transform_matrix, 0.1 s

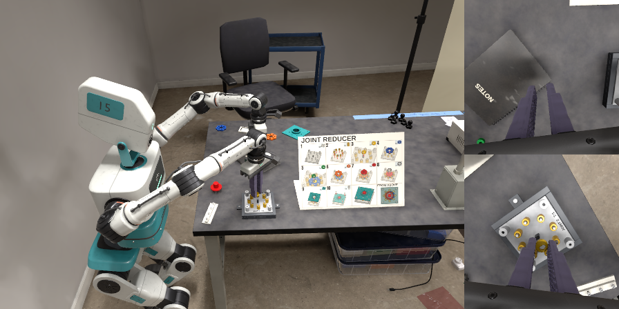R 535 5 88, -1 0 -100, -67 -75 1, 20. L 556 238 120, 0 0 -100, 14 -99 0, 18. Base. Camera 522 -1004 990, -6 82 -57, 100 3 -6
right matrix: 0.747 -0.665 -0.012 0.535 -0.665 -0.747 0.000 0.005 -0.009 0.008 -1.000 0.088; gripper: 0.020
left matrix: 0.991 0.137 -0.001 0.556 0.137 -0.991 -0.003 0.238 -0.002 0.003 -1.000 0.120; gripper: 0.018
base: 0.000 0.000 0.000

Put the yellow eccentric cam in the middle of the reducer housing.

right matrix: 0.727 -0.687 -0.002 0.544 -0.687 -0.727 0.001 0.010 -0.002 0.000 -1.000 0.079; gripper: 0.000
left matrix: 0.990 0.138 -0.002 0.555 0.138 -0.990 0.002 0.240 -0.002 -0.002 -1.000 0.121
